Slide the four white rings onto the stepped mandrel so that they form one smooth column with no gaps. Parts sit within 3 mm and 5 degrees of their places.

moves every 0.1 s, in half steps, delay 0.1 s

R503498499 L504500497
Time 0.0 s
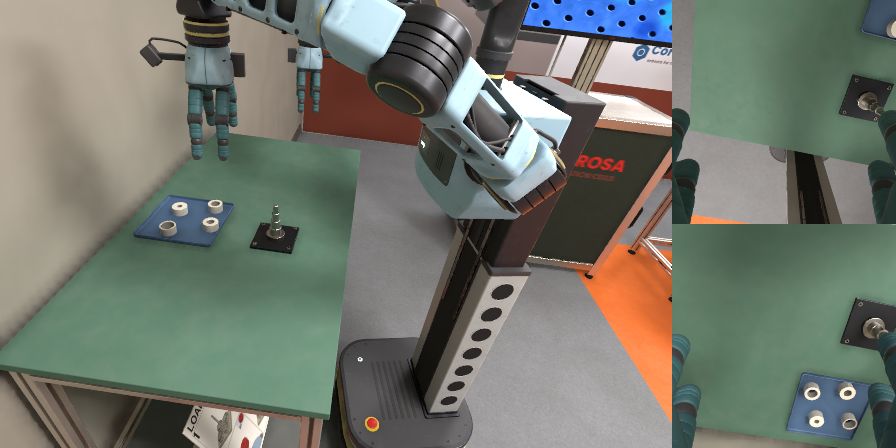C536 R486583499500600500511500401112t519434631i519566631m481566631r481434631e547523546 L456566392500600500489500599112t519566631i519434631m481434631r481566631e524527360

B499499502
B498498508
B496496517
B495493526
B493491535
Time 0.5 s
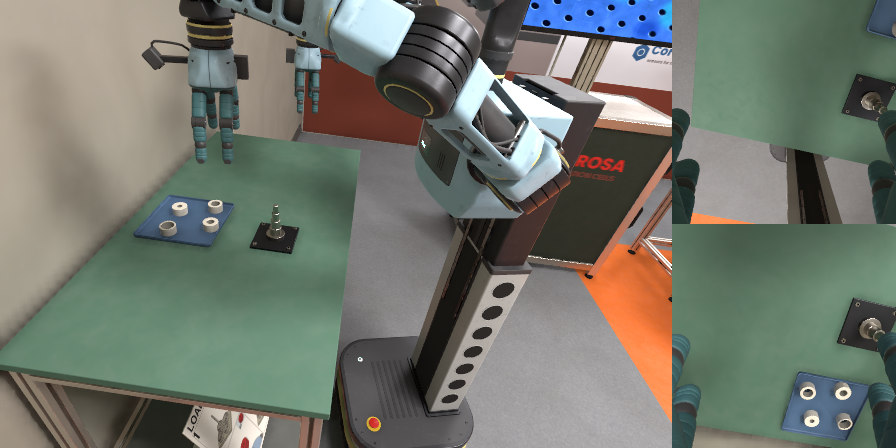C536 R485583498500600500514500401112t519434631i519566631m481566631r481434631e545523546 L457567390500600500486500599112t519566631i519434631m481434631r481566631e527527360

B491489543
R503500499 B489487550
L504498500 B488484557
B486483563
B485481569
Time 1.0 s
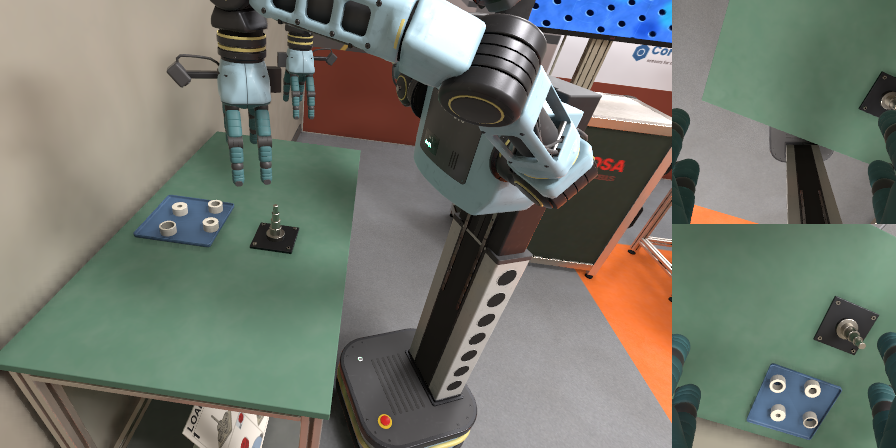C536 R480583486500600500531500405112t519434631i519566631m481566631r481434631e532523545 L473567375500600500469500595112t519566631i519434631m481434631r481566631e544527358

B485480575
B484478579
B483478582
B482477584
B483477586
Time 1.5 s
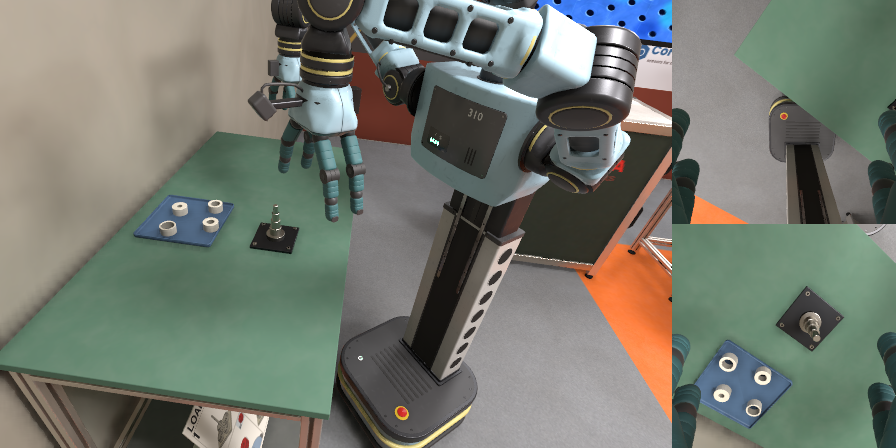C536 R478583469500600500554500416112t519434631i519566631m481566631r481434631e512523537 L498567359500600500446500584112t519566631i519434631m481434631r481566631e573527361

B482476587
B482476587
B482477586
B483477583
B484478580
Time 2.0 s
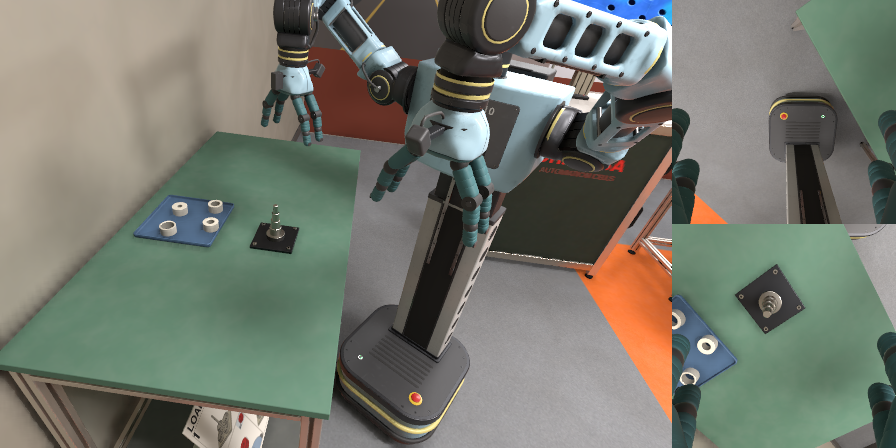C536 R481583445500600500579500439112t519434631i519566631m481566631r481434631e492523523 L537566349500600500421500561112t519566631i519434631m481434631r481566631e605527374

B484479576
B485481572
B486482567
B488484560
B489486553
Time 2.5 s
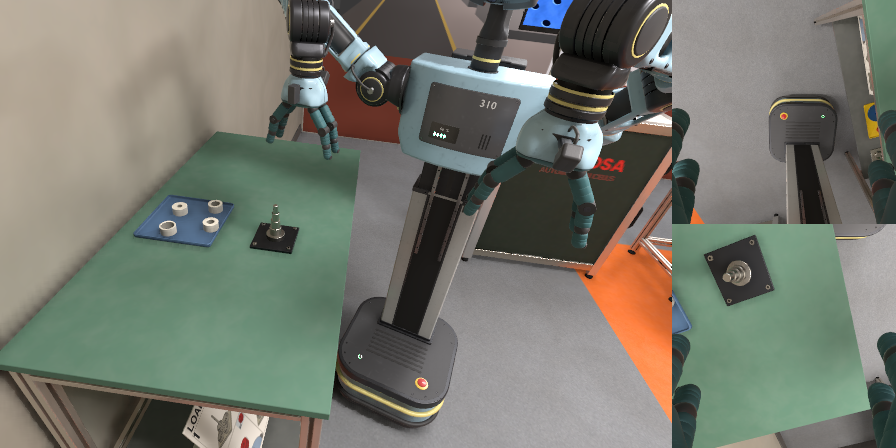C536 R489583429500600500592500461112t519434631i519566631m481566631r481434631e479523506 L568566350500600500408500539112t519566631i519434631m481434631r481566631e627527392

B490488546
B492490538
B494492530
B495494521
B497497512
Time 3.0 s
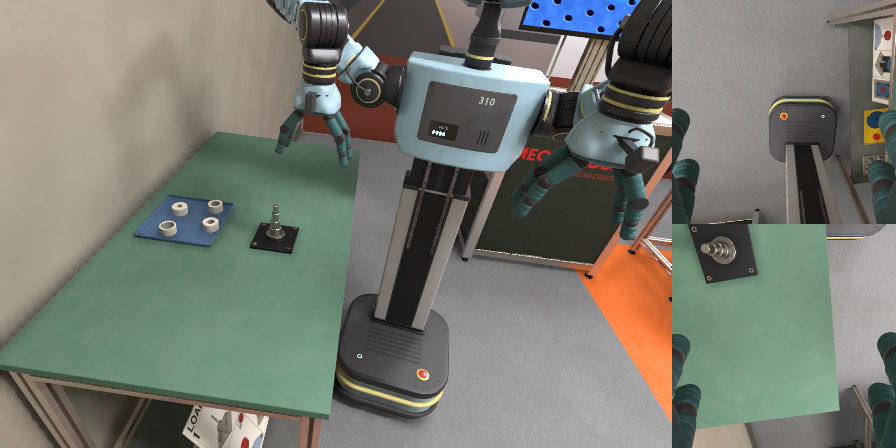C536 R495583420500600500597500475112t519434631i519566631m481566631r481434631e473523494 L584566354500600500403500525112t519566631i519434631m481434631r481566631e638527405

hold
hold
hold
hold
hold
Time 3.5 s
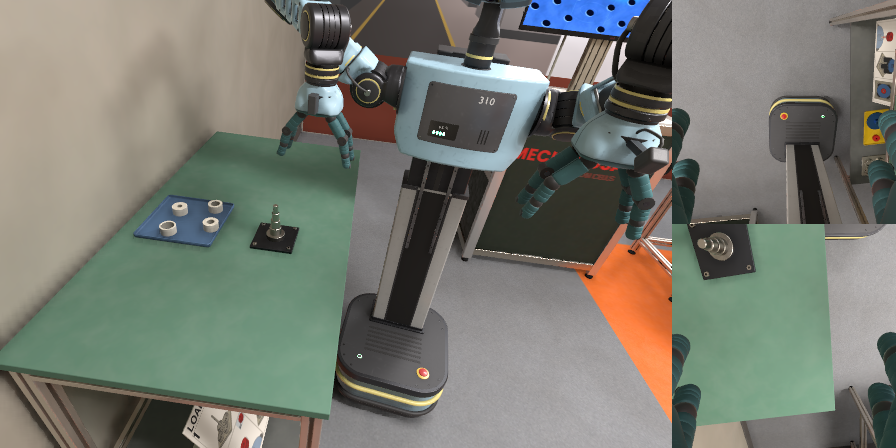C536 R496583419500600500597500476112t519434631i519566631m481566631r481434631e473523493 L586567354500600500403500524112t519566631i519434631m481434631r481566631e639527407

R478508511t500503500i500497500m500497500r500503500
R450520516t500512500i500488500m500488500r500512500
R416536524
R389548532t500511500i500489500m500489500r500511500
R372556537t500511499i500490499m500490499r500510499
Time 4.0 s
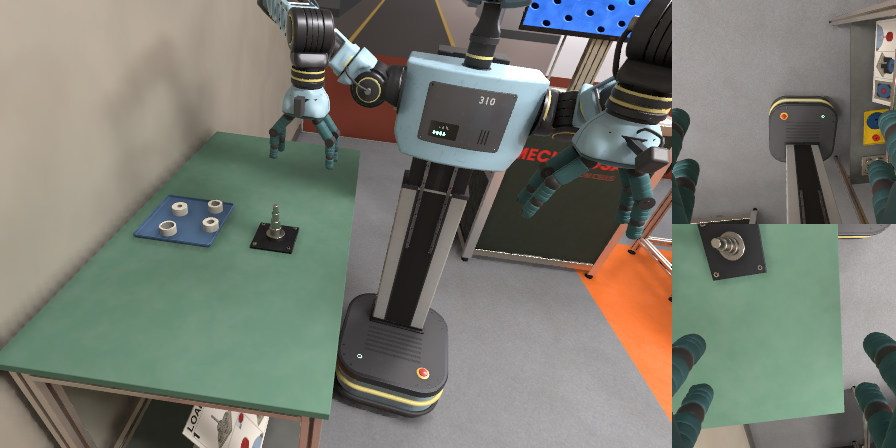C536 R488586422501600500597499476094t519445631i519556632m481556632r481445632e470527496 L586566354500600500403500524112t519566631i519434631m481434631r481566631e639527407

R366560540t500511500i500489500m500489500r500511500
R365564542t500511500i500489500m500489500r500511500
R368566541t500512500i500488500m500488500r500512500
R368568541t500505500i500489500m500489500r500511500
R368570541t500505500i500496500m500496500r500504500
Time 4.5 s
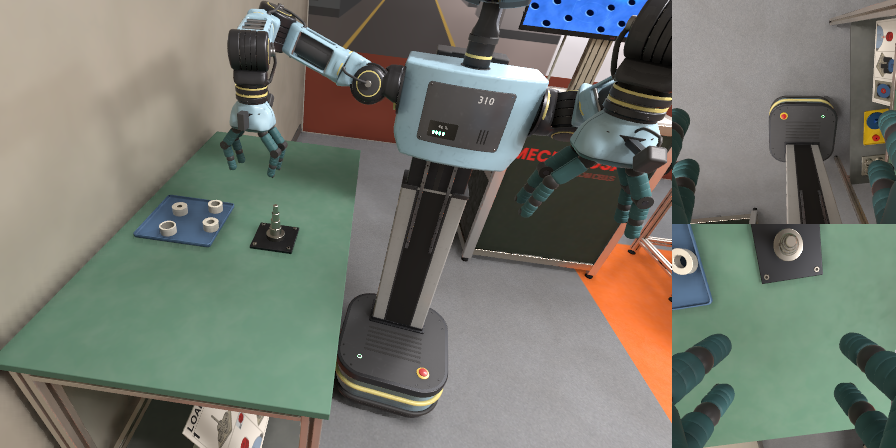C536 R464597428502600499597498476066t519460631i519542631m481542631r481458631e463542505 L585566354500600500403500524112t519566631i519434631m481434631r481566631e639527407

R365572542t500503500i500495500m500495500r500505500
R367574543t500508499i500490499m500490499r500510499
R368576541t500502500i500497500m500497500r500503500
R370578540
R373584540
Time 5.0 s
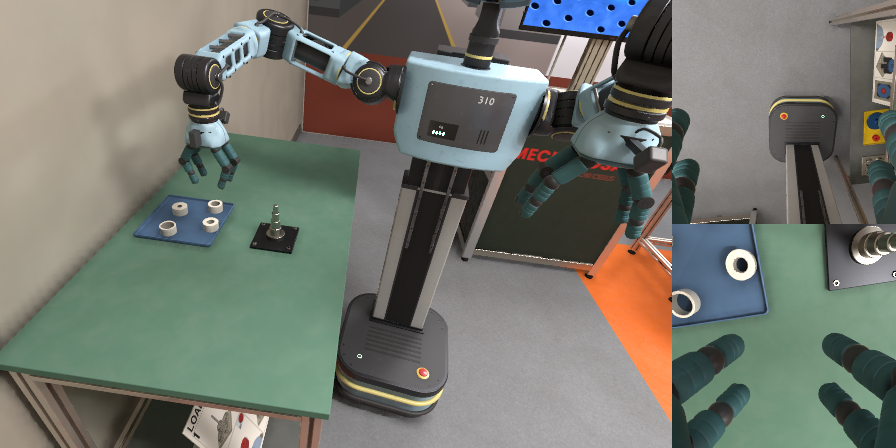C536 R436612436502600500597498476048t519468631i519532631m481532631r481468631e463547508 L586566354500600500403500524112t519566631i519434631m481434631r481566631e639527407

R376590539i500502500m500502500
R381596537500500504500
R389602535
R406606530
R426606526
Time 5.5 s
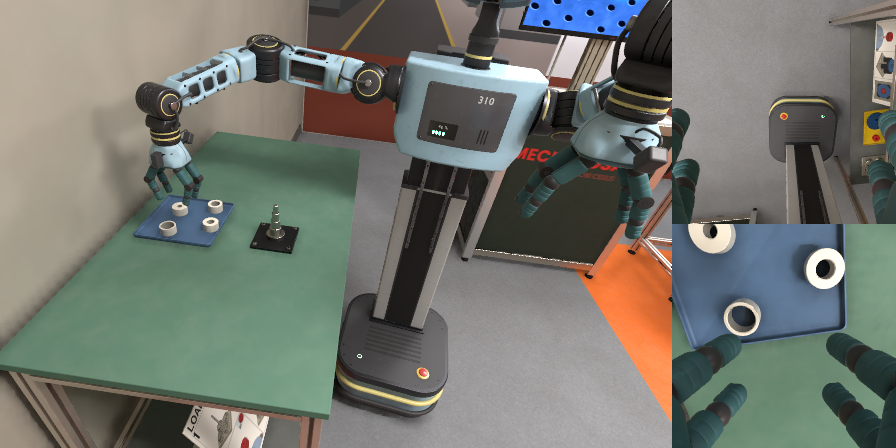C536 R414628442502600500597498477052t519466631i519534631m481534631r481467631e459560503 L585566354500600500403500524112t519566631i519434631m481434631r481566631e639527407

R453594520
R474576513
R489548508
hold
hold
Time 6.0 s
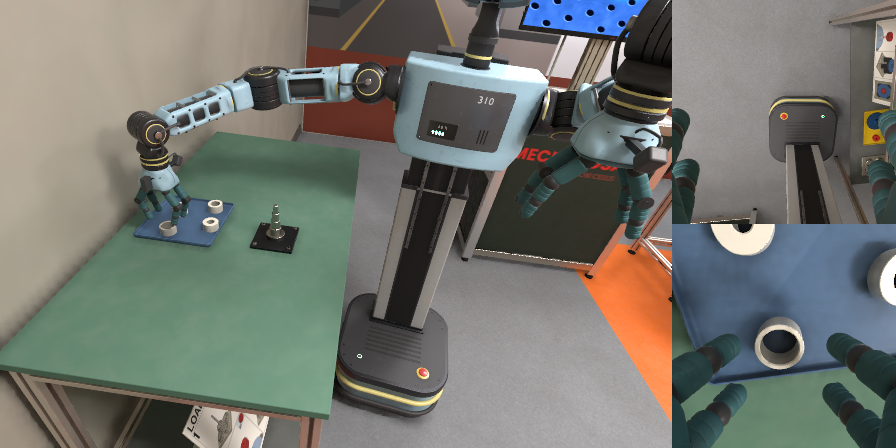C536 R404646445501600500597499476052t519466631i519534631m481534631r481466631e459577497 L585566354500600500403500524112t519566631i519434631m481434631r481566631e639527407

R503502504
hold
hold
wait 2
R505496503
R507494504
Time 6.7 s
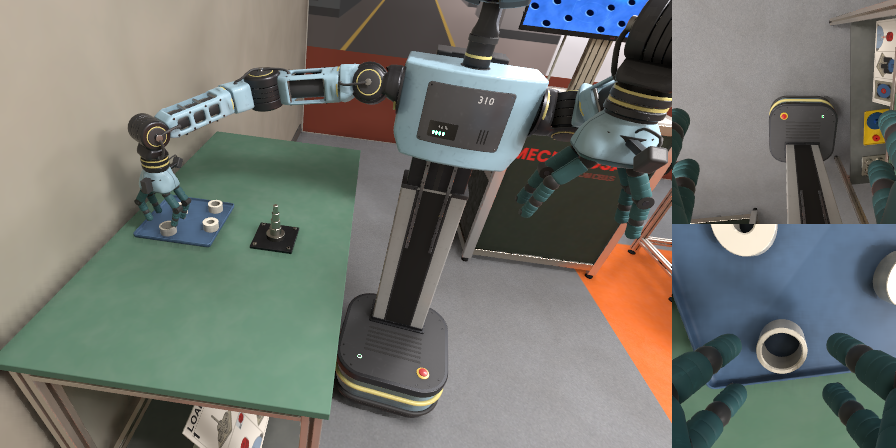C536 R403647445500600500597500476052t519466631i519534631m481534631r481466631e459578497 L586566354500600500403500524112t519566631i519434631m481434631r481566631e639527407

hold
hold
hold
hold
R500518504t500505500i500495500m500495500r500505500
R498536504
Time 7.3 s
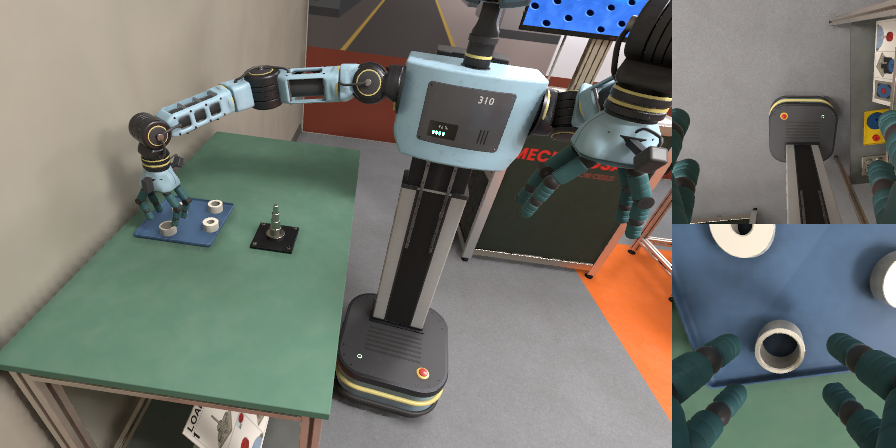C536 R404646445500600500597500476052t519466631i519534631m481534631r481466631e459577498 L586566354500600500403500524112t519566631i519434631m481434631r481566631e639527407

R498550504t500505500i500495500m500495500r500505500
R501548503t500505500i500495500m500495500r500505500
R503534504t500505500i500495500m500495500r500506500
Rt500505500i500495500m500495500r500506500
Rt500505500i500494500m500494500r500506500
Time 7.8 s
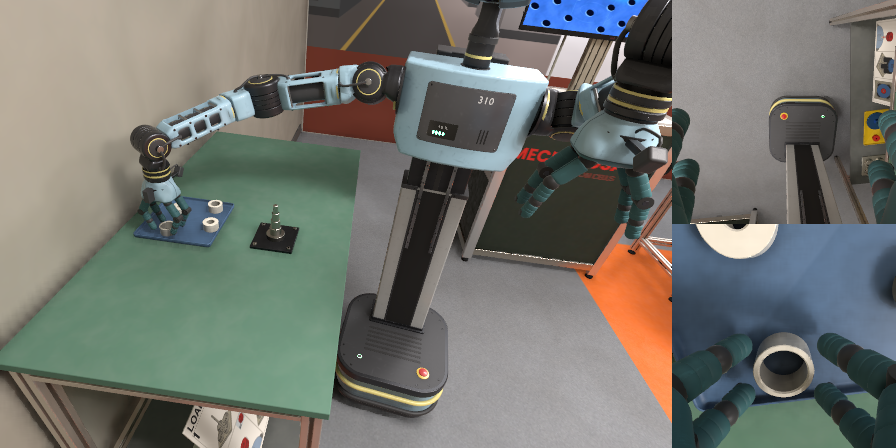C536 R403654446500600500597500476038t519474631i519528631m481528631r481473631e460582495 L585566354500600500403500524112t519566631i519434631m481434631r481566631e639527407

Rt500505500i500494500m500494500r500506500
R504498502t500505500i500494500m500494500r500506500
Rt500505500i500494500m500494500r500506500
Rt500505500i500494500m500494500r500506500
Rt500501499i500498499m500498499r500503499
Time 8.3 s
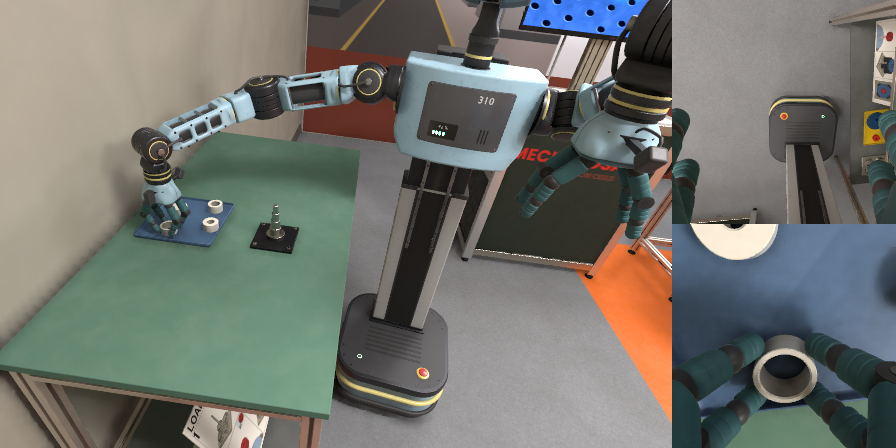C536 R403655446500600500597500476023t519481631i519520631m481520631r481481632e460582495 L586566354500600500403500524112t519566631i519434631m481434631r481566631e639527407

Rt500505498i500492497m500492497r500509497
Rt500509496i500486494m500486494r500515494
R504494502t500511496i500483493m500483493r500517493
R504478502
R505454503
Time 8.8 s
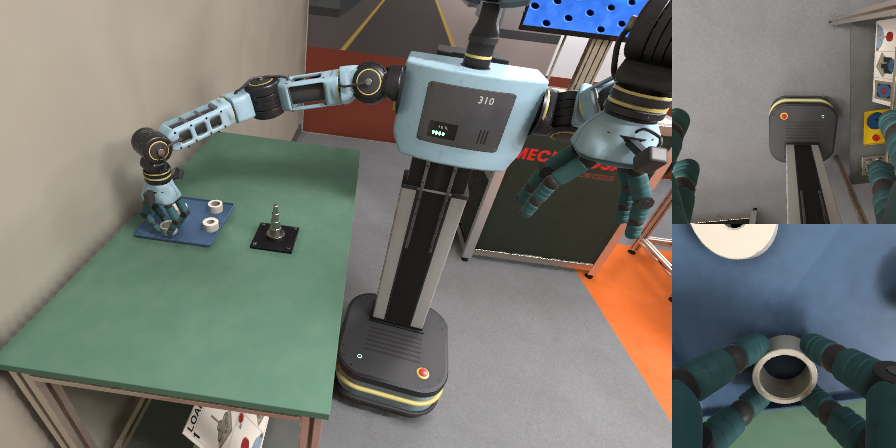C536 R403655446500600500597500476018t519484630i519517630m481517630r481484631e460582495 L585566354500600500403500524112t519566631i519434631m481434631r481566631e639527407

R514424503
R526402503i500486495
R554390502
R581390501e507344541
R612404504
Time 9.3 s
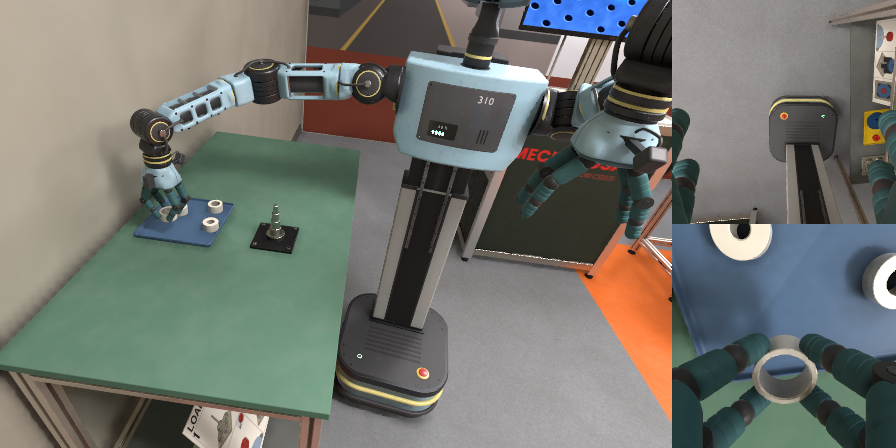C536 R405644446499600500597501476017t519484630i519517630m481517630r481484631e458571500 L585566354500600500403500524112t519566631i519434631m481434631r481566631e639527407

R630420508
R641440514
R647454515
R650466514
R652474511
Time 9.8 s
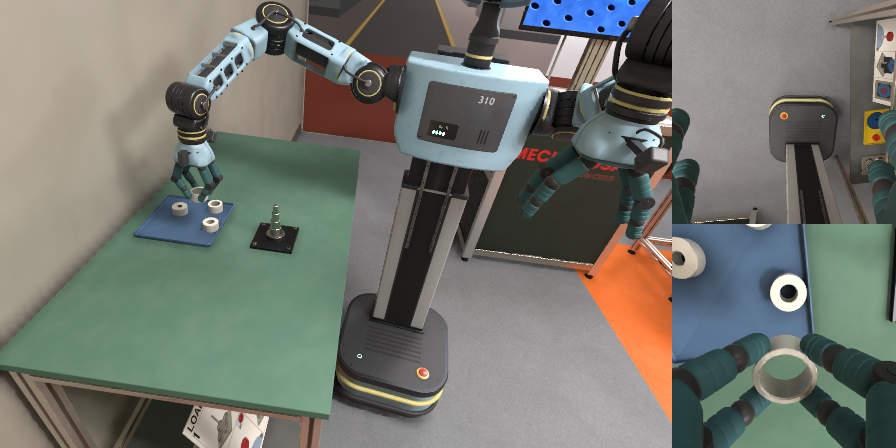C536 R428627446498600500597502477017t519484630i519518630m481517630r481484631e464542508 L586566354500600500403500524112t519566631i519434631m481434631r481566631e639527407

R654482510
R653490509502500496500
R644498508
R630502508
R606506506
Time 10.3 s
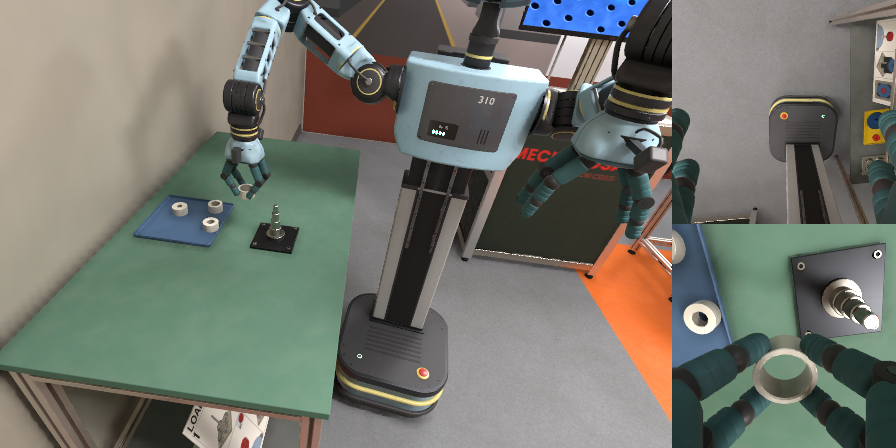C536 R457624447499600500597501476017t519484630i519518630m481517630r481485631e472530512 L586566354500600500403500524112t519566631i519434631m481434631r481566631e639527407

R581508506
R553506504
hold
hold
R506498501
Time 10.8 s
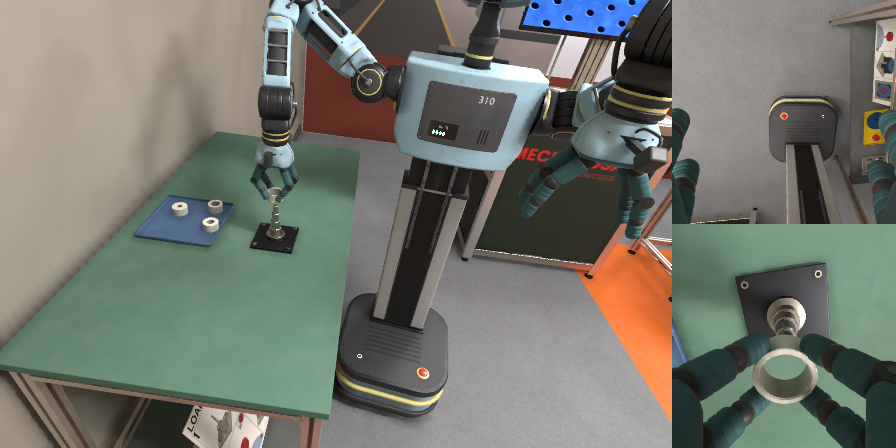C536 R472625448499600501597501476017t519484630i519518630m481517630r481485631e474527511 L586566354500600500403500524112t519566631i519434631m481434631r481566631e639527407

hold
Rt499508497i501485494m501486495r501514494
R502502501
R501524503498500499500e487518491
R501550503e477526483
R501570503e469536474
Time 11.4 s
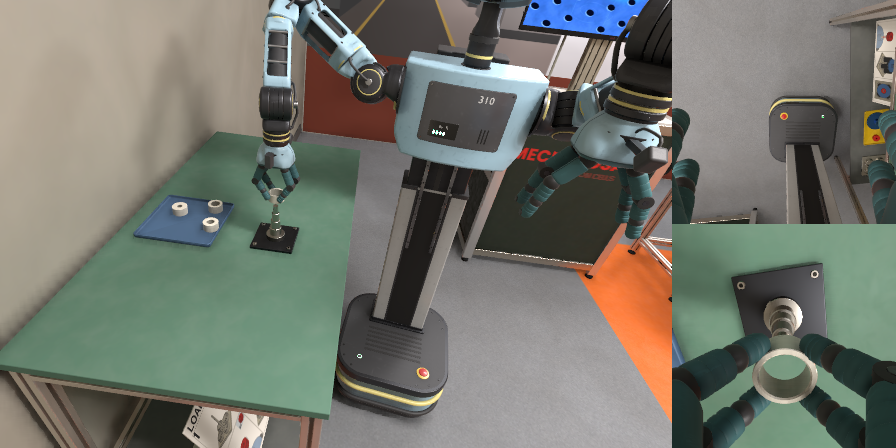C536 R472625448500600501597500476017t519484630i519517630m481517630r481484630e473527511 L586566354500600500403500524112t519566631i519434631m481434631r481566631e639527407

R501580503e465542469
R501584503i501485494m501486495r501515494
R504582502i501485494m501486495r501515494
R504566502i501485494m501486495r501515494
R504550502i501485494m501486495r501515494
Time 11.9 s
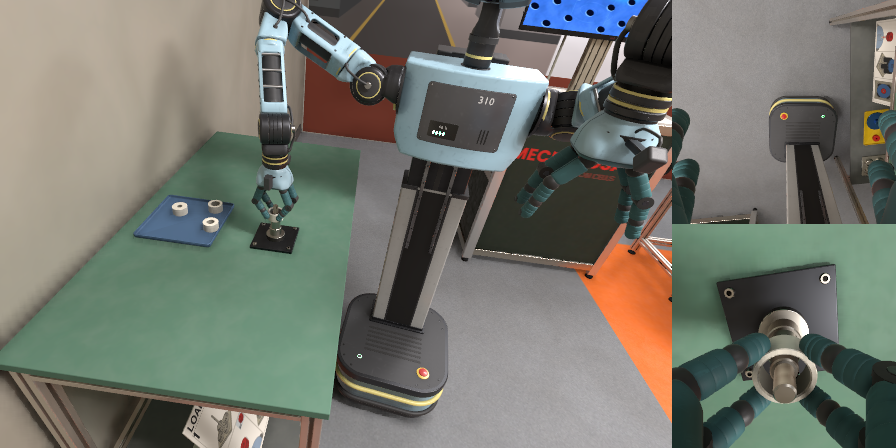C536 R472641448501600500597499476017t519484630i519517630m481517630r481484630e467536505 L585566354500600500403500524112t519566631i519434631m481434631r481566631e639527407

R504536502i501485494m501486495r501515494
R503530504i501485494m501486495r501515494
R504528502i501485494m502486495r501515494
R504526502i502485494m502486495r502515494
R504518502i502485494m502486495r502515494
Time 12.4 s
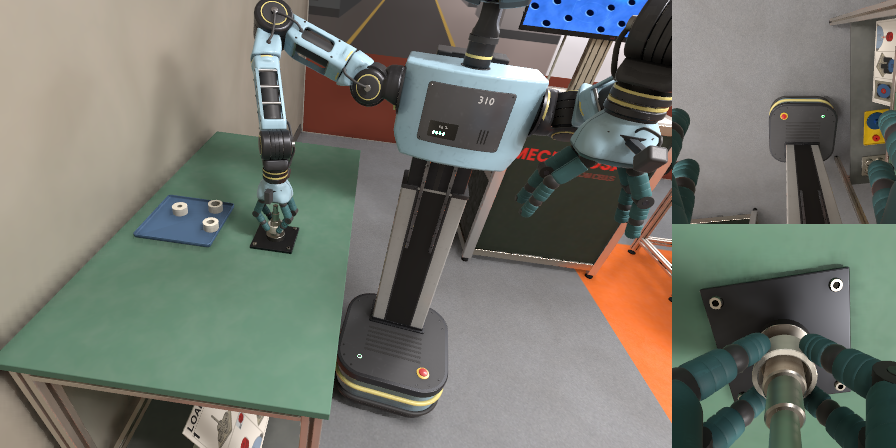C536 R472650448501600500597499476017t519484630i519517630m481517630r481484630e463542503 L586566354500600500403500524112t519566631i519434631m481434631r481566631e639527407

Ri502485494m502486495r502515494
Ri502485494m502486495r502515494
Ri502485494m502486495r502515494
Ri502485494m502486495r502515494
Rt498508497i502485494m502486495r502515494
Rt499506498i501489496m501490496r501511496
R502500501t500502500i500496499m500496499r500504499
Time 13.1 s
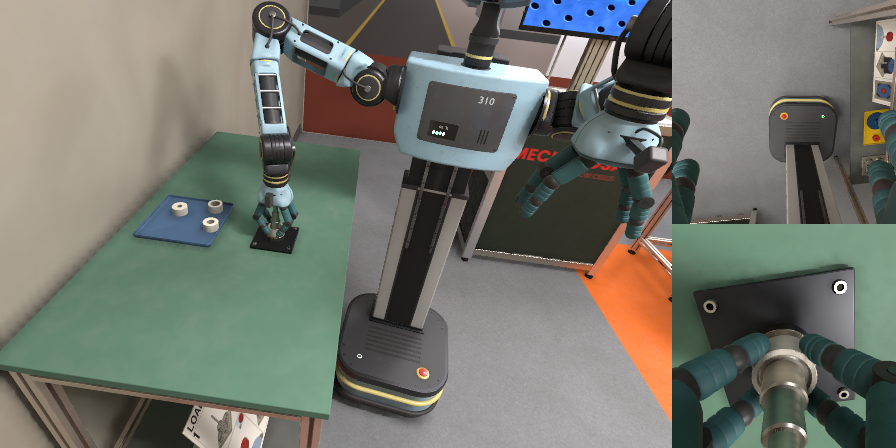C536 R472652448500600500597500476017t519484630i519517630m481517630r481484630e463543503 L586566354500600500403500524112t519566631i519434631m481434631r481566631e639527407

Rt500499500i500501500m500501500r500499500
R502498501t500497500i500503500m500503500r500497500
R502494501t500495500i500505500m500505500r500495500
R502474501t499483500i500517500m500517500r500482500
R502450501t499482500i500519500m500517500r500480500
R504416502t499489500i500511500m500512500r500487500
R503390504m500504500r500496500
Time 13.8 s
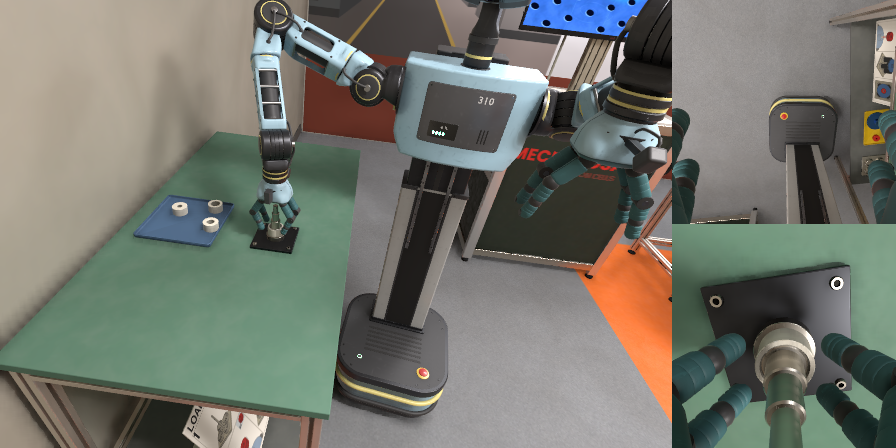C536 R472648448500600500597500476051t519466631i519533631m481532631r481467631e464541503 L585566354500600500403500524112t519566631i519434631m481434631r481566631e639527407

R492376510i500499500
R476378519
R446408536
R416444552
R395484563
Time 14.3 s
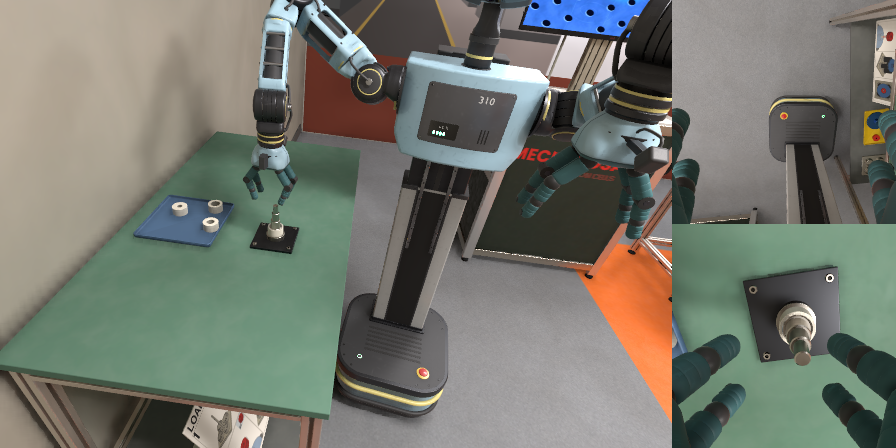C536 R467627451500600500597500476053t519466631i519534631m481534631r481466631e474528512 L586566354500600500403500524112t519566631i519434631m481434631r481566631e639527407

R385512567
R384532569
R386546570
R391556570
R394564567
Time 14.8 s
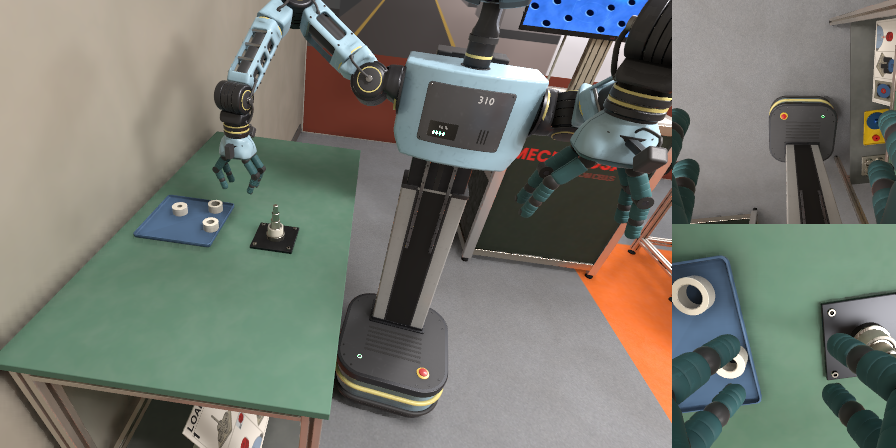C536 R445630463502600499597498476052t519466631i519534631m481534631r481466631e475529518 L585566354500600500403500524112t519566631i519434631m481434631r481566631e639527407

R405570560
R416570552
R437564540
R456552530
R476534519
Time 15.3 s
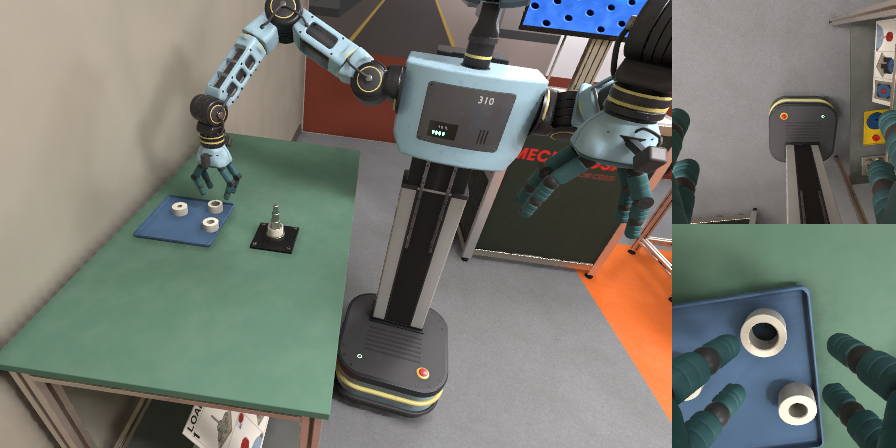C536 R428643473502600499597498476052t519466631i519534631m481534631r481466631e469538517 L585566354500600500403500524112t519566631i519434631m481434631r481566631e639527407

hold
hold
hold
hold
hold
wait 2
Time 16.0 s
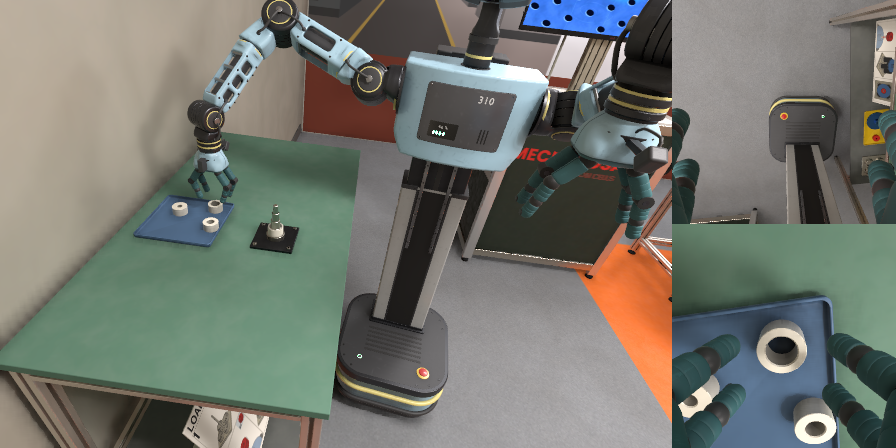C536 R426646475501600500597499476052t519466631i519534631m481534631r481466631e467541516 L586566354500600500403500524112t519566631i519434631m481434631r481566631e639527407

R502498501
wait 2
R502518501t500505500i500495500m500495500r500505500
R501538503501500503500
R501548503r500505500
R499544502t500504500i500495500m500495500r500505500
R502528501t500504500i500495500m500495500r500505500
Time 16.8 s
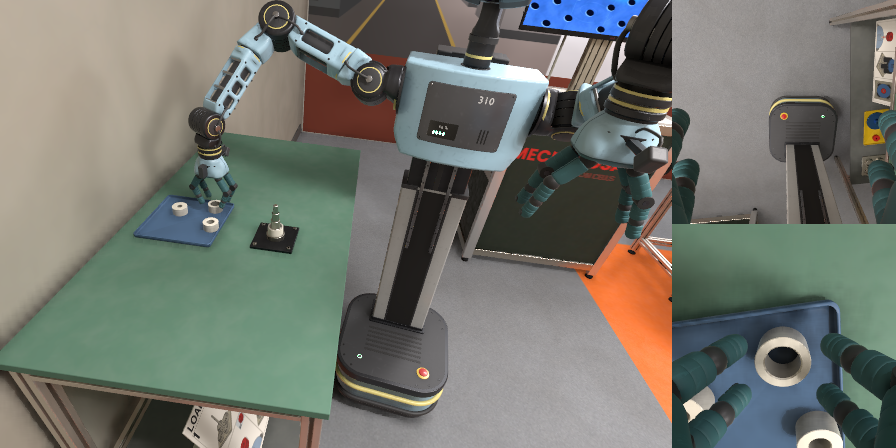C536 R426651475500600500597500476044t519470631i519530631m481530631r481470631e466543514 L586566354500600500403500524112t519566631i519434631m481434631r481566631e639527407

R502514501t500504500r500505500
R504504502t500504500i500495500m500496500r500505500
Rt500504500i500496500m500496500r500505500
Rt500504500i500496500m500496500r500505500
Rt500504500i500496500m500496500r500505500
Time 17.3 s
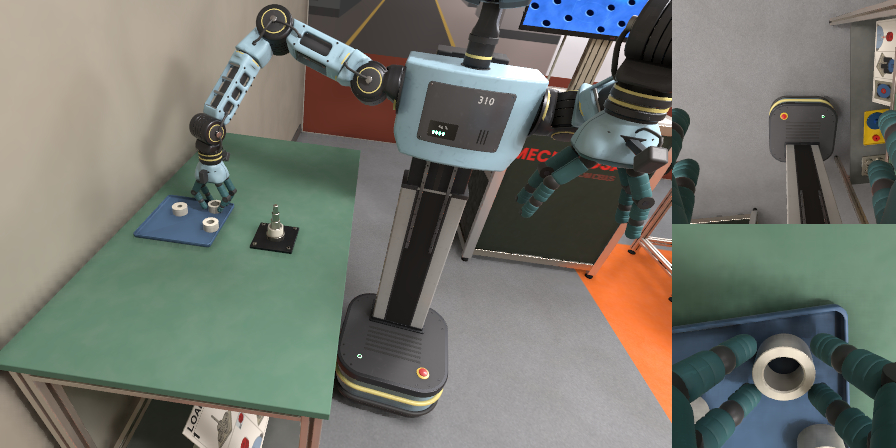C536 R426655475500600500597501476032t519476631i519524631m481524631r481476631e465545513 L586566354500600500403500524112t519566631i519434631m481434631r481566631e639527407

Rt500504500i500496500m500496500r500505500
Rt500504500i500496500m500496500r500505500
Rt500504500i500496500m500496500r500505500
Rt500501500i500501500m500501500r500500499
Rt500502499i500494498m500494498r500506497
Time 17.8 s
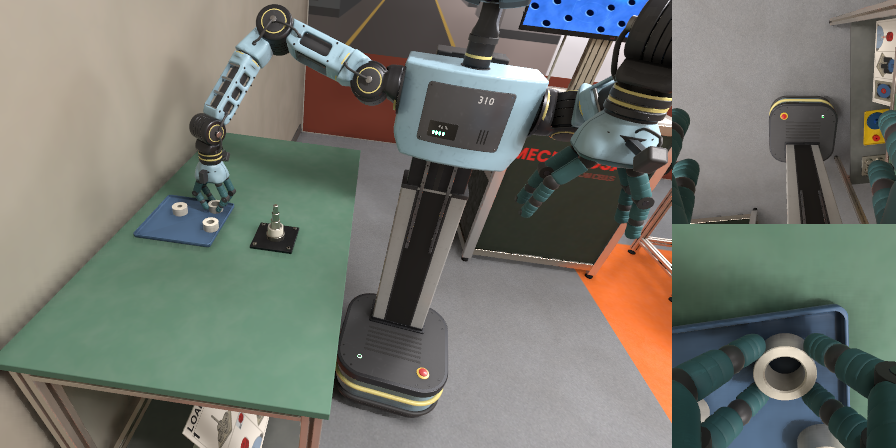C536 R426655475499600500597501476022t519481631i519520631m481520631r481482632e465545513 L586566354500600500403500524112t519566631i519434631m481434631r481566631e639527407

Rt500506498i500488496m500488496r500513495
R502496501t500509497i500483494m500483494r500517494
R502478501t500509497
R504456502m500487495e512482516
R508426498
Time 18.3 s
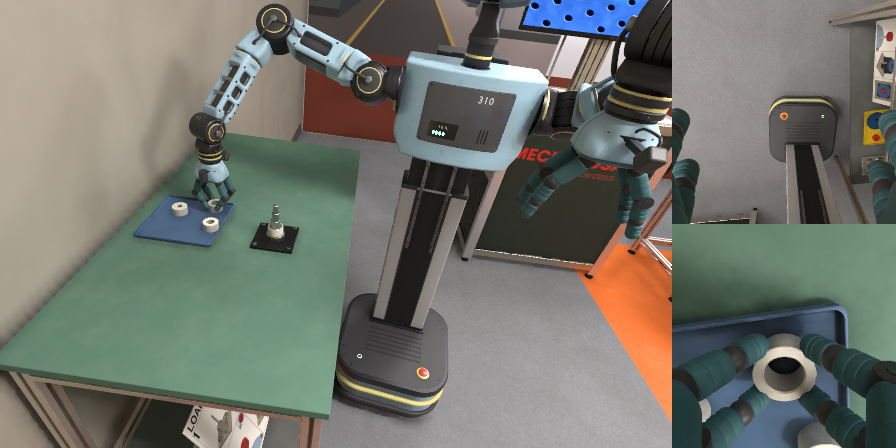C536 R426654475499600500597501476018t519483630i519517630m481517630r481484630e465545514 L585566354500600500403500524112t519566631i519434631m481434631r481566631e639527407

R517404494
R536390484
R557388472
R580400458499500497500
R598416447
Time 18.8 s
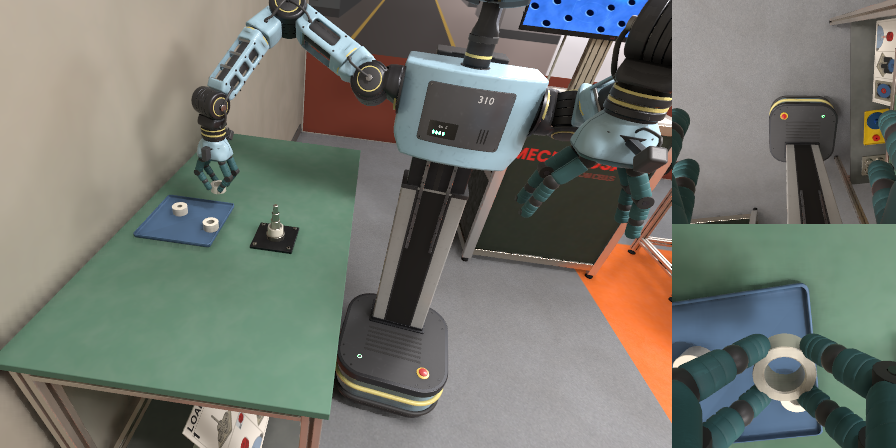C536 R431635472499600500597501476017t519484630i519517630m481516630r481484631e471535518 L586566354500600500403500524112t519566631i519434631m481434631r481566631e639527407

R612438438
R621456434
R626474433e508480486
R628486434
R623498435
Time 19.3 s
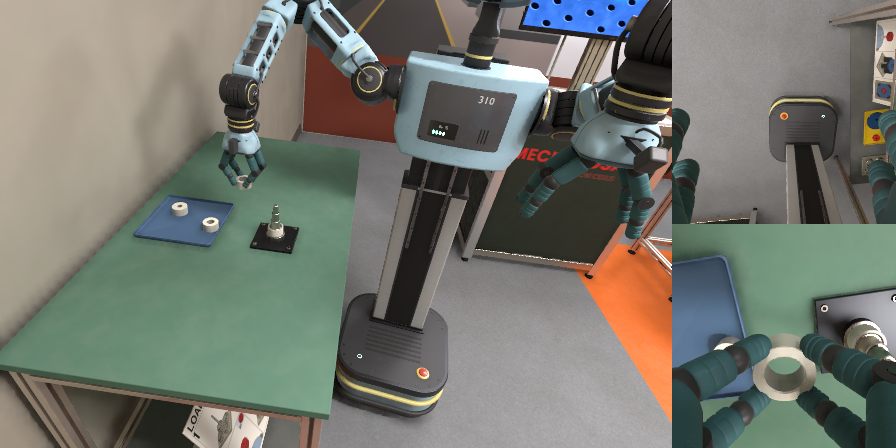C536 R452625460499600500597501476016t519485629i519517630m481515630r481484631e477526518 L586566354500600500403500524112t519566631i519434631m481434631r481566631e639527407

R611506440
R591510452
R570512463
R545508477
hold
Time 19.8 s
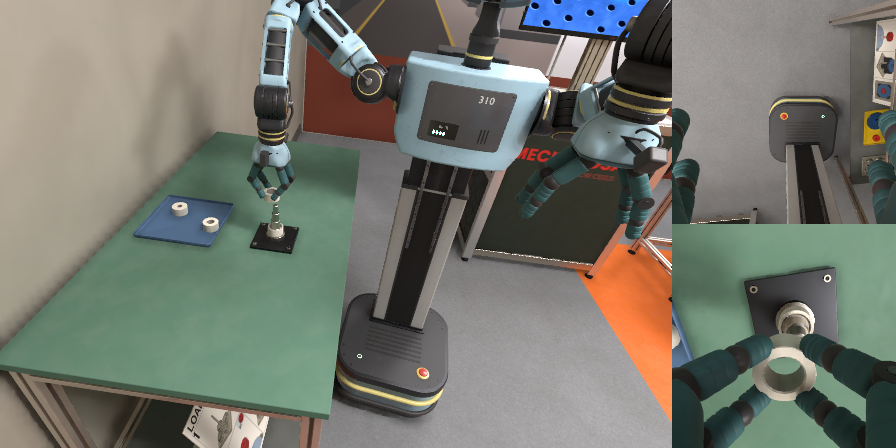C536 R470626449500600501597501476015t519486629i519517630m481514629r481484631e475526512 L586567354500600500403500524112t519566631i519434631m481434631r481566631e639526407

R511500497t500504499i500485494m500491497
hold
hold
hold
R504524502499500502500
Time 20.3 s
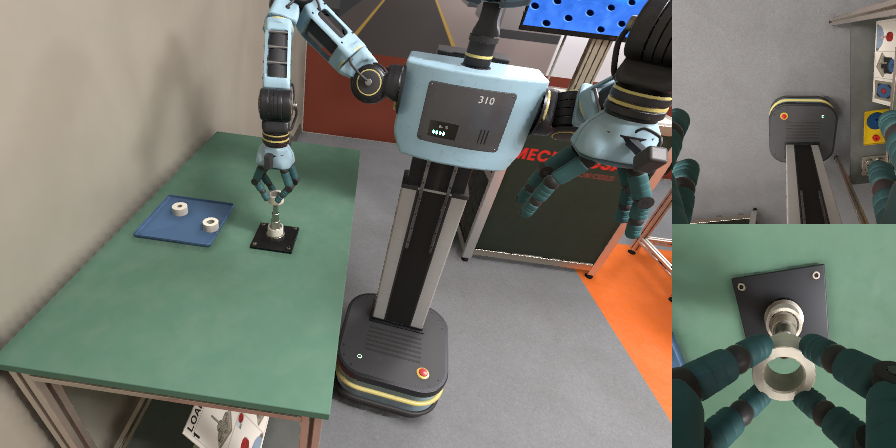C536 R472626448500600500597500476015t519486629i519517630m481513629r481484631e474526511 L586566354500600500403500524112t519566631i519434631m481434631r481566631e639526407

R503548499
R504570502m501493497
R502574501t499504498
R502564501m501492497
R504548502m501491497
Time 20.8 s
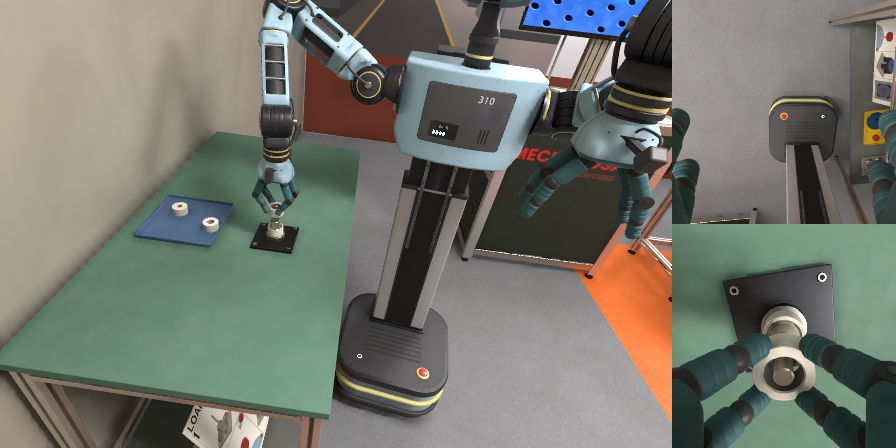C536 R472637448500600500597500476016t519485630i519517630m481515630r481484631e470530506 L585566354500600500403500524112t519566631i519434631m481434631r481566631e639526407

R504536502
R504530502
R504528502
R504526502
hold
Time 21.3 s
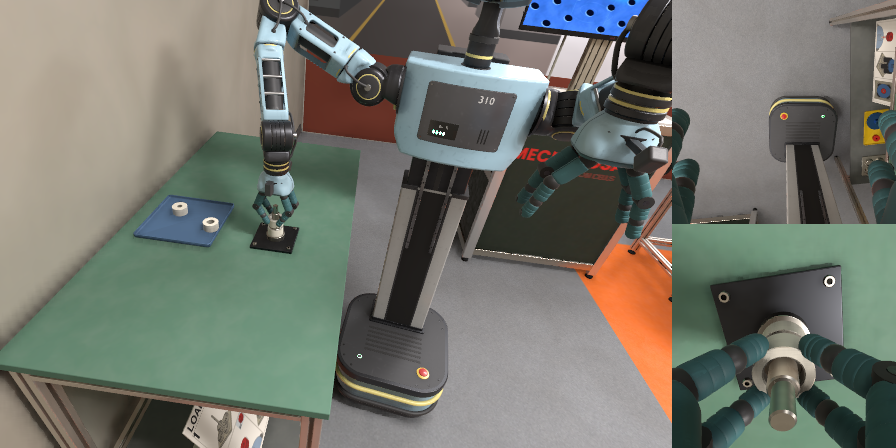C536 R472644448500600500597500476017t519483630i519517630m481516630r481484631e466535503 L586566354500600500403500524112t519566631i519434631m481434631r481566631e639526407

hold
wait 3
Rt499505498i501490496m501492497r501512495
R502500501t500502500i500497499m500497499r500504499
Rt500499500i500501500m500501500r500499500
R502494501t500497500i500503500m500503500r500497500
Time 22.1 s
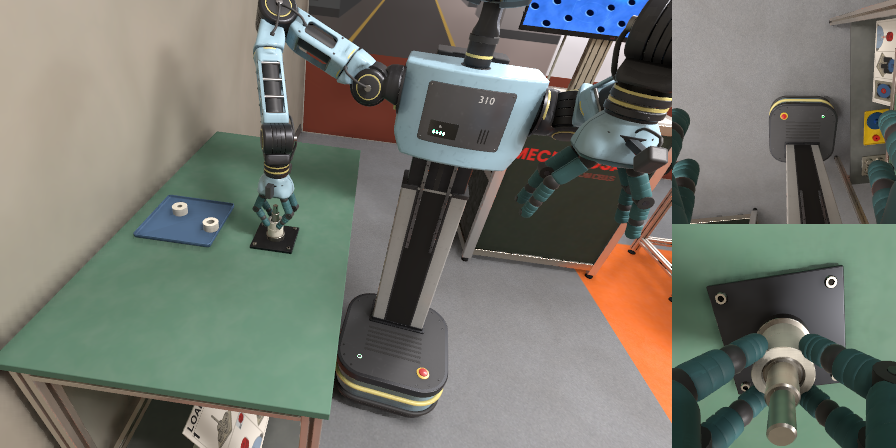C536 R472645448499600499597501476019t519483630i519517630m481516630r481483631e465537502 L586566354500600500403500524112t519566631i519434631m481434631r481566631e639527407

R502478501t500495500i500505500m500505500r500495500
R503454504t499483501i500516501m500517501r500482500
R503420504t499481500i500518500m500518500r500482499
R498396504t499489501i500512501m500512501r500488500
R472394505t500498500i500505500m500505500r500496500
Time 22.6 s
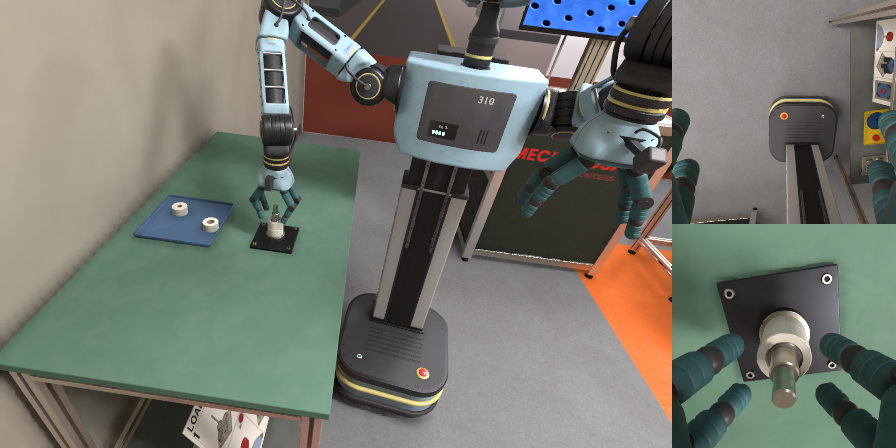C536 R472638448499600500597501476051t519465631i519532631m481532631r481467631e468533504 L585566354500600500403500524112t519566631i519434631m481434631r481566631e639526407

R441412508
R409450512i500499500
R388488513
R380522514
R378544515
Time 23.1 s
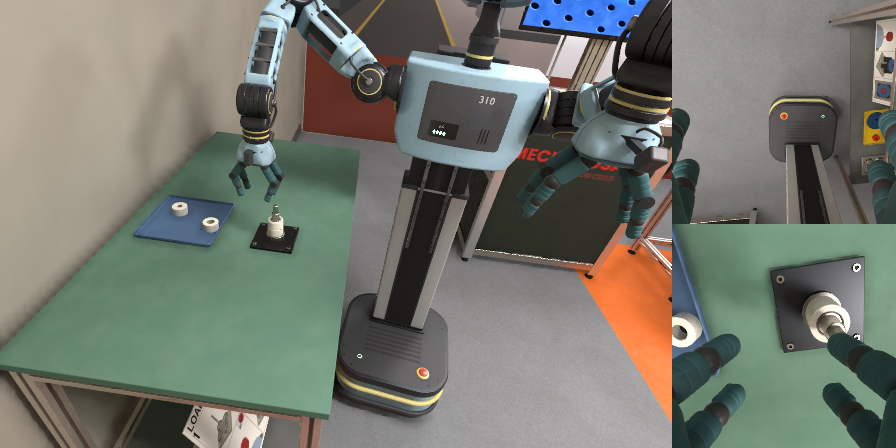C536 R458626449500600499597500476053t519466631i519534631m481534631r481466631e473527512 L586566354500600500403500524112t519566631i519434631m481434631r481566631e639527407

R382560515
R388568516
R401574514
R415574513501500503500
R437566511
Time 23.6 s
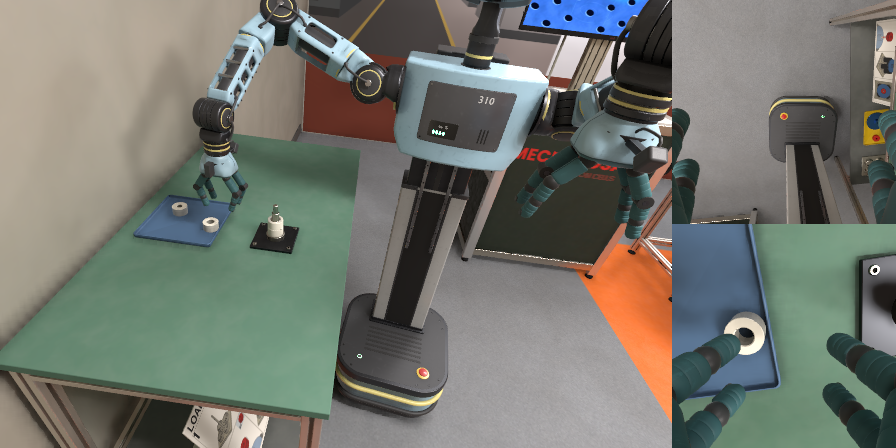C536 R436638452501600500597499476052t519466631i519534631m481534631r481466631e466538509 L586566354500600500403500524112t519566631i519434631m481434631r481566631e639526407

R457554508
R477534505
R489518503
R496506503499500502500
hold
